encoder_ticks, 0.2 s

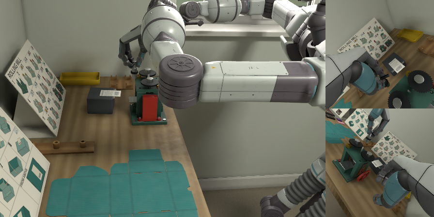R joints 141 85 -118 111 106 -44 -22, 649 -423 197, 11 9 -99, 76 63 14, 37, tips 21 29 153, 33 87 154, 9 86 154. L joints 112 15 -77 96 55 -93 74, 742 -152 258, -5 -2 -100, -100 6 5, 4, tips 21 -44 153, 34 -66 154, 8 -70 154. Torso joints 464. Base. Camera 503 1159 758, 8 -88 -47, -99 -11 5
3648,3020,704,3309,3258,1547,1802,37,21,29,153,33,87,154,9,86,154,3320,2217,1172,3145,2678,992,2886,4,21,-44,153,34,-66,154,8,-70,154,464,0,0,2048

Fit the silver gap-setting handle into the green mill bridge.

3650,3022,706,3310,3258,1545,1802,37,21,29,153,34,87,154,9,86,154,3368,2160,1137,3136,2701,906,3051,0,25,-74,140,30,-51,148,7,-55,146,462,0,0,2048
